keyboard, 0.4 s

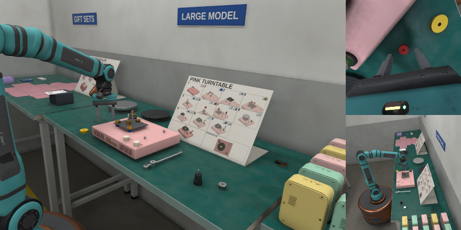R -316 411 1202, 0 100 -1, -97 0 -24, 58. Base. Camera 460, 1 30 95, 100 -3 0

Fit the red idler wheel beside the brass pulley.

> f13
